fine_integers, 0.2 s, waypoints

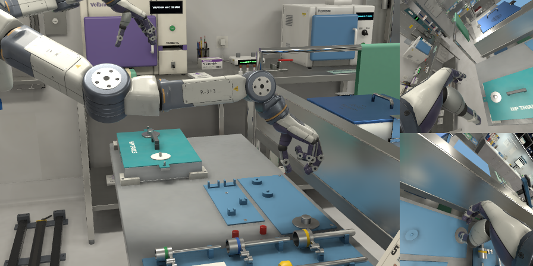R 669 -604 120, 0 0 -100, 87 -50 0, 29, tips 15 25 124, 24 69 125, 6 68 125, -10 40 66, -21 39 59. L 520 32 358, 0 0 -100, -100 0 0, 96, tips 15 12 123, 21 -106 124, 4 -106 125, -13 -107 122, -28 -104 102. Base. Camera -29 -1432 526, 45 85 -29, 88 -47 -1
66889,-60353,12025,-27166,-15730,15,2857,1514,2496,12402,2383,6867,12537,625,6838,12532,-1014,4003,6600,-2128,3886,5934,52034,3213,35786,22219,-22189,11,9600,1507,1196,12310,2110,-10564,12424,397,-10618,12530,-1254,-10691,12154,-2814,-10436,10223,0,0,0

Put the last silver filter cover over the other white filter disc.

66823,-60323,12004,-27167,-15726,9,2849,1522,2421,12405,2378,6945,12541,626,6831,12534,-1020,3994,6602,-2151,3958,5857,52029,3154,35778,22225,-22189,16,9600,1502,1196,12309,2112,-10564,12424,396,-10618,12530,-1257,-10691,12154,-2816,-10435,10223,-498,-2064,4
